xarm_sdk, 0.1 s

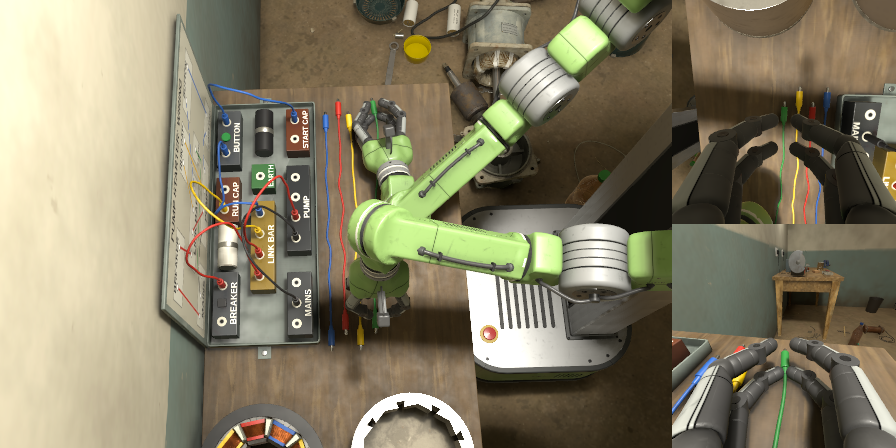R 443 -207 26, 15 -95 -27, -99 -16 1, 13, tips 18 -14 147, 18 14 147, -18 10 146, -18 -8 146. L 460 191 98, 0 17 -99, 100 0 0, 12, tips 18 14 147, 18 -14 147, -18 -15 147, -18 15 147. Base. Camera 513 462 1274, 1 -33 -94, -100 2 -2
right.set_servo_cartesian([443.2, -206.7, 26.1, 177.2, -74.1, -77.9])
right.set_gripper_position(84)
right.move_thumb(18.4, -14.3, 146.8)
right.move_index(18.4, 14.2, 146.5)
right.move_middle(-18.4, 9.7, 146.4)
right.move_ring(-18.4, -7.9, 145.6)
left.set_servo_cartesian([459.8, 190.8, 98.1, -180.0, -9.8, 90.1])
left.set_gripper_position(84)
left.move_thumb(18.4, 14.4, 147.0)
left.move_index(18.4, -14.0, 146.6)
left.move_middle(-18.4, -14.6, 146.6)
left.move_ring(-18.4, 14.5, 146.8)
base.move(0.0, 0.0, 0.0)

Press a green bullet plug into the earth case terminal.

right.set_servo_cartesian([443.0, -207.5, 24.6, 176.9, -73.8, -77.8])
right.set_gripper_position(86)
right.move_thumb(18.4, -14.3, 146.9)
right.move_index(18.4, 14.1, 146.6)
right.move_middle(-22.4, -1.2, 141.4)
right.move_ring(-21.4, 0.2, 142.7)
left.set_servo_cartesian([459.9, 190.7, 98.1, -180.0, -9.8, 90.1])
left.set_gripper_position(87)
left.move_thumb(18.4, 14.3, 147.0)
left.move_index(18.4, -14.3, 146.7)
left.move_middle(-18.4, -14.5, 146.9)
left.move_ring(-18.4, 14.4, 146.9)
base.move(-0.1, 0.0, 0.0)
